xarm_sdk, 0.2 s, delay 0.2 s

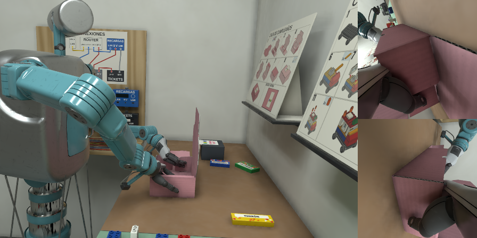R 514 -115 31, 74 -1 -67, 1 100 -1, 6, tips 15 37 122, 21 59 124, 4 59 124. L 533 116 41, 89 -1 -45, 0 100 -1, 0, tips 15 -40 124, 22 -51 125, 5 -52 125. Base. Camera 532 -1022 450, -2 98 -19, 100 3 4
right.set_servo_cartesian([513.7, -114.7, 31.3, -179.0, 47.8, -179.7])
right.set_gripper_position(56)
right.move_thumb(15.0, 37.4, 122.2)
right.move_index(20.6, 58.5, 123.6)
right.move_middle(4.5, 59.0, 123.9)
left.set_servo_cartesian([533.5, 115.8, 41.3, -179.1, 63.0, -179.5])
left.set_gripper_position(0)
left.move_thumb(15.0, -39.9, 124.0)
left.move_index(21.8, -51.5, 125.5)
left.move_middle(5.1, -51.7, 125.0)
base.move(0.0, 0.0, 0.0)

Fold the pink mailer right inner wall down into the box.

right.set_servo_cartesian([515.2, -114.0, 14.5, -180.1, 49.2, -179.6])
right.set_gripper_position(1)
right.move_thumb(18.3, 61.2, 111.3)
right.move_index(20.0, 44.4, 117.5)
right.move_middle(4.6, 54.3, 121.7)
left.set_servo_cartesian([533.2, 116.0, 31.2, -180.0, 64.7, -180.6])
left.move_thumb(19.7, -70.9, 108.0)
left.move_index(18.9, -30.9, 115.4)
left.move_middle(5.0, -42.0, 119.5)
base.move(0.2, 0.0, 0.0)
